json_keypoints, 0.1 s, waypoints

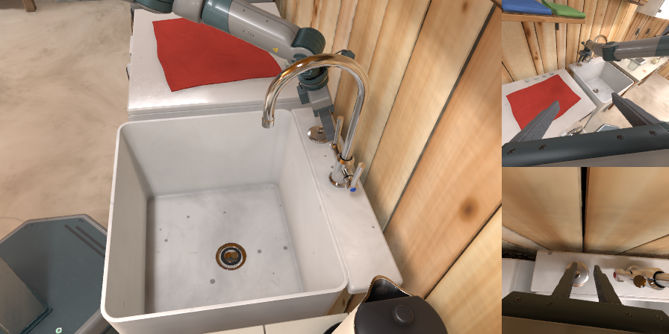R 637 -683 351, 25 -25 -93, -76 -66 -2, 41. L 553 87 736, -1 -80 -60, -93 -21 31, 128. Camera -119 -967 1071, 55 38 -75, 59 -81 2
{"right": {"points": [606.6, -652.1, 463.4, 659.6, -662.7, 352.0, 613.7, -702.5, 350.5]}, "left": {"points": [554.9, 183.0, 808.0, 484.6, 71.3, 758.5, 621.9, 102.9, 713.3]}}

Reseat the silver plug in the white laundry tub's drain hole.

{"right": {"points": [606.2, -641.7, 472.4, 657.7, -655.3, 360.6, 611.3, -694.9, 360.7]}, "left": {"points": [560.2, 176.8, 806.5, 489.9, 65.3, 756.7, 627.2, 97.0, 711.5]}}
